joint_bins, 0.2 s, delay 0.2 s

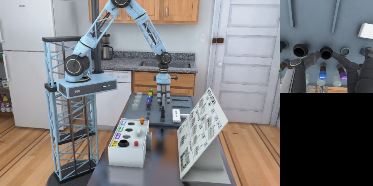R joints -48 31 13 118 -16 33 110, 360 480 983, 3 -2 -100, 80 -60 3, 33, tips 0 -30 176, 30 119 161, 0 26 178, -30 119 162. Torso joints 580. Camera 1557 -573 1538, -77 55 -31, 58 81 1

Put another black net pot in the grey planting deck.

135 116 132 128 134 140 119 28 128 129 128 128 124 130 128 125 127 128 126 130 128
